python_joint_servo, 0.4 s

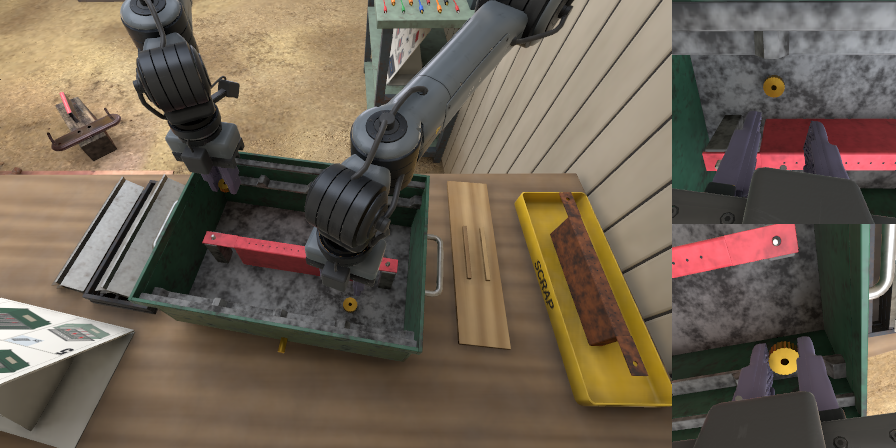R joints -36 8 -7 118 -17 -81 32, 209 -210 170, 0 0 -100, -8 -100 0, 24. L joints 1 -2 -37 82 9 -84 12, 361 14 143, 0 0 -100, -27 -96 0, 38. Torso joints 763. Base. Camera 558 24 640, -51 -6 -86, -9 100 -1
right.servo_j([-0.622, 0.148, -0.123, 2.052, -0.297, -1.410, 0.564])
right.gripper.move(0.024)
left.servo_j([0.015, -0.032, -0.638, 1.440, 0.155, -1.472, 0.214])
left.gripper.move(0.038)
torso.move(0.763)
base.move(0.000, 0.000, 0.000)

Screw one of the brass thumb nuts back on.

right.gripper.move(0.000)
left.servo_j([0.026, -0.064, -0.594, 1.322, 0.217, -1.374, 0.294])
